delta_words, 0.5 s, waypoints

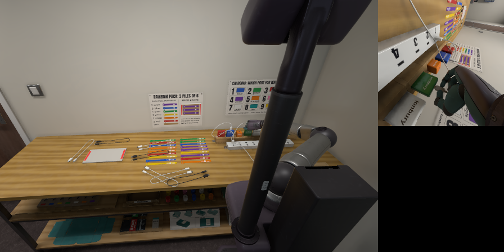R 454 706 1141, -2 51 86, -99 9 -7, 2, tips 19 34 107, 18 58 107, 7 45 62, -10 43 56, -22 42 51. Base. Camera 823, 0 52 85, 100 0 0

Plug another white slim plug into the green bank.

R right 2 down 5 near 1 tipleft 4 close 2t503519489i504483488m500500500r500500500l500500500 B500500500
